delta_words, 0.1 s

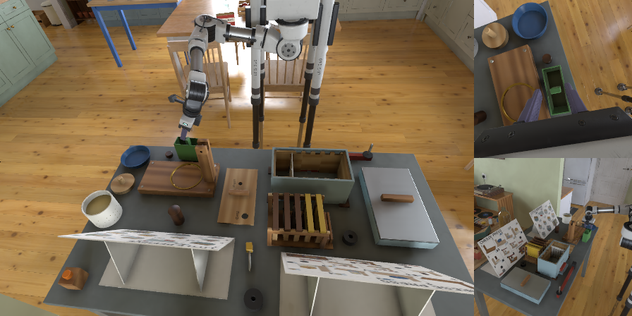R -269 696 795, -40 91 8, 20 0 98, 45. Base. Camera 848, -6 74 67, 100 8 0

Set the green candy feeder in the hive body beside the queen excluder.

R right 1 down 5 tipaway 0 B500500500
